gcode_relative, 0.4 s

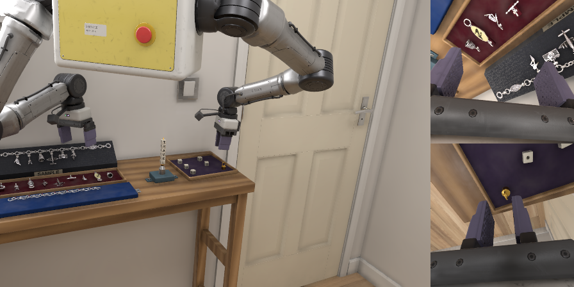R 446 -163 101, -6 8 -100, 87 50 -1, 27. L 202 258 133, 2 -11 -99, 28 96 -10, 94. Base. Camera -922 -379 567, 93 16 -32, 20 -98 8

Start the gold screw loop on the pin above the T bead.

T1 G91 G1 X8.1 Y-9.7 Z-41.4 A-3.4 B-2.6 C-1.3 S26.6
